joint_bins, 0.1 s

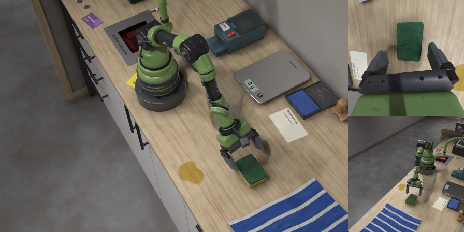R joints 35 59 99 155 14 20, 362 -233 65, 50 -25 -83, -56 -82 -9, 94. Camera 606 -1211 1542, -27 57 -78, 95 31 -10

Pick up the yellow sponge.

127 134 124 132 128 124 255
